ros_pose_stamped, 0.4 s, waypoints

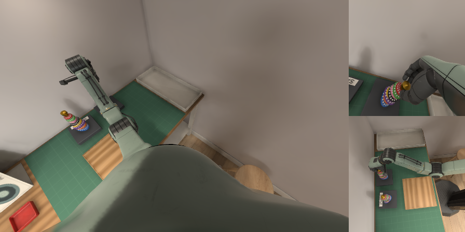R 721 407 215, 0 -1 -100, 90 43 0, 30, tips 19 31 149, 31 81 150, 8 80 150, -13 49 80. Base. Camera 99 -9 780, 53 -7 -84, -13 -99 0
pose: {position: {x: 0.7213, y: 0.4069, z: 0.2155}, orientation: {x: 0.532, y: 0.847, z: -0.003, w: 0.004}}
gripper: {position: 0.0305}
thumb: {thumb_x: 0.0190, thumb_y: 0.0310, thumb_z: 0.1485}
index: {index_x: 0.0307, index_y: 0.0808, index_z: 0.1501}
middle: {middle_x: 0.0079, middle_y: 0.0805, middle_z: 0.1497}
ring: {ring_x: -0.0132, ring_y: 0.0485, ring_z: 0.0798}
base: {forward: 0.0000, left: 0.0000, turn_left: 0.000}

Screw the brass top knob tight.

pose: {position: {x: 0.7216, y: 0.4064, z: 0.2150}, orientation: {x: 0.246, y: 0.969, z: 0.001, w: 0.002}}
gripper: {position: 0.0309}
thumb: {thumb_x: 0.0180, thumb_y: 0.0304, thumb_z: 0.1492}
middle: {middle_x: 0.0079, middle_y: 0.0798, middle_z: 0.1497}
ring: {ring_x: -0.0132, ring_y: 0.0485, ring_z: 0.0794}
base: {forward: 0.0006, left: 0.0000, turn_left: 0.001}
